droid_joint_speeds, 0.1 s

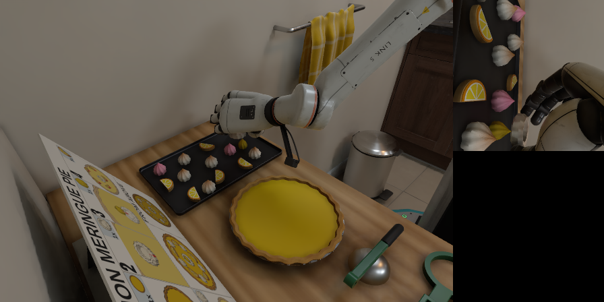R joints 39 41 94 98 -53 -93, 472 -603 914, -52 -55 -66, 63 -76 14, 46, tips 20 33 177, 30 100 178, 6 99 178, -18 94 173, -39 97 155. Torso joints 517. Camera 991 -122 1370, -56 -57 -60, -68 73 -6

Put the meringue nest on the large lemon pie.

[-0.23, -0.44, 0.47, -0.26, 0.23, -0.12, 0.77, 0.000, 0.000, 0.000, 0.000, 0.000, 0.000, 0.000, 0.000, 0.000, 0.000, 0.000, 0.000, 0.000, 0.000, 0.000, 0.000]
